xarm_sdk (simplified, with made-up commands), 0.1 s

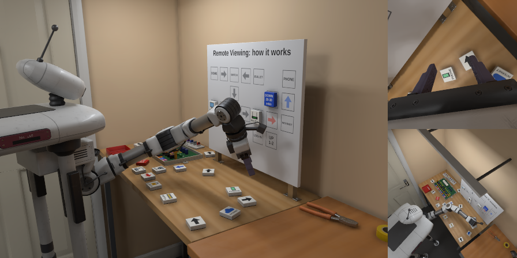R 578 -531 134, 39 -12 -91, -72 -66 -22, 68. Base. Camera -317 -1136 523, 70 68 -23, 69 -72 -3
arm.set_servo_cartesian([577.9, -531.3, 133.8, -166.2, -19.9, -52.5])
arm.set_gripper_position(524)
base.move(0.0, 0.0, 0.0)

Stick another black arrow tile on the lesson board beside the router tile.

arm.set_servo_cartesian([569.9, -532.7, 108.3, -172.4, -14.8, -44.6])
base.move(-0.3, -0.1, 0.0)
